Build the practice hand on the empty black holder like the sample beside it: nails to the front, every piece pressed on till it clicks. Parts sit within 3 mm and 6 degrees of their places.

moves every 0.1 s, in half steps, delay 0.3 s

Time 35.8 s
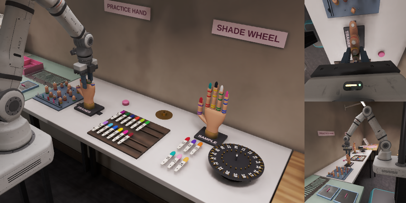C530 R426665564501600501557499582028e397542505

R498504500
R498498500
hold
hold
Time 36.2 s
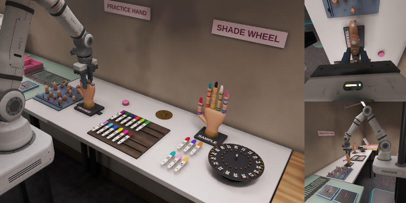C530 R426665564501600501557499582028e396542504

R500498500498500501515
hold
hold
hold
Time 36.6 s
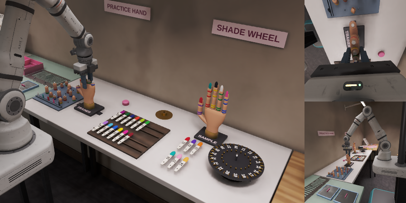C530 R426665564500600501557499582029e396542504

R498496500500498500500
R498478500500496500500
R495456503500492500489
R476430513500474500500
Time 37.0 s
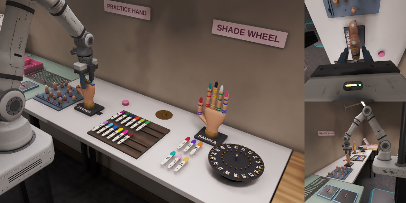C530 R426665565500600500557500582043e396542504

R451420528500452500500
R422446546500432500500
R402486560500420500500
R397524564498412500500
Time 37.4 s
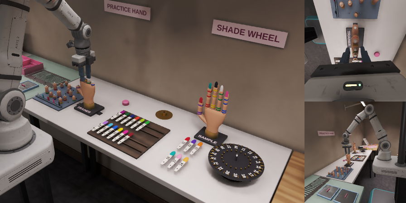C530 R420652567500600500539500592032e391538498

R400546561498408500500
R407566557500408500500
R412580552500410502500
R426594545500420502500
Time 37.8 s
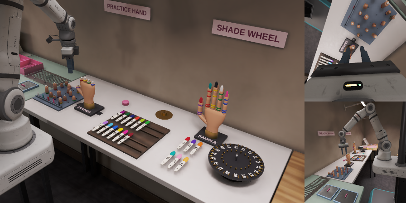C530 R399654580501600500477501597032e385541506

R442600536501432502500
R464588521502452500500
R484566509502472500500
R493536503500486500500
